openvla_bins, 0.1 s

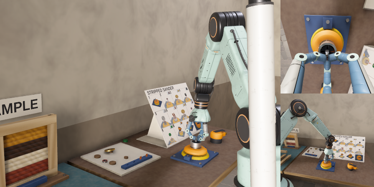R 261 212 1330, -7 99 13, -43 -15 89, 1, tips 0 -10 133, 8 5 133, -6 4 132. Base. Camera 1365, 3 -98 -18

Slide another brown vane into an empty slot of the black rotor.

128 128 128 128 128 128 0 128 128 128 128 128 128 128 128 128 128 128 128
